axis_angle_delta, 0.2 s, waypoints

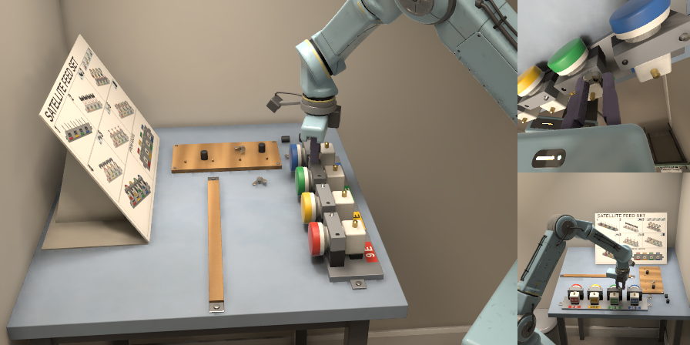R 600 -48 93, 0 0 -100, 42 -91 0, 20. Base. Camera -4 929 692, 53 -69 -49, -80 -61 -1

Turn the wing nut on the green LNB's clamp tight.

position: -0.5 0.0 0.0; rotation: 0.00 0.00 -1.00 29.4; gripper: 1.9
base: 0.0 0.0 0.0
